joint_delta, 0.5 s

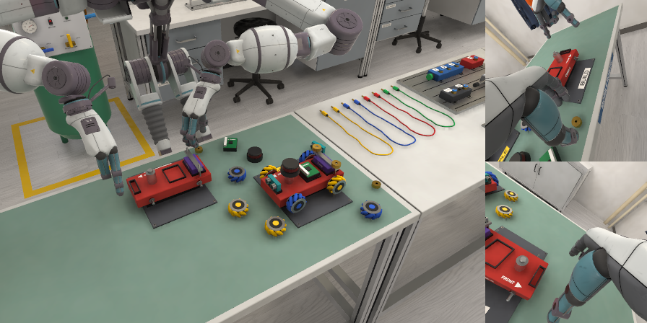R joints 86 88 -75 132 50 -57 57, 565 -383 134, -1 0 -100, 100 0 -1, 85, tips 22 -14 152, 21 129 153, 9 54 93. L joints 93 35 -95 138 30 -69 60, 442 -89 69, 2 -4 -100, -65 76 -4, 63, tips 22 -16 153, 33 -99 155, 9 -99 155. Torso joints 452. Base. Camera 1369 -455 780, -67 38 -64, 50 86 -1

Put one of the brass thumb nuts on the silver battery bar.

R500500500500500500500499t500500500i500500500m500500501 L471502487482465516494490t500495500i500505500m500505500
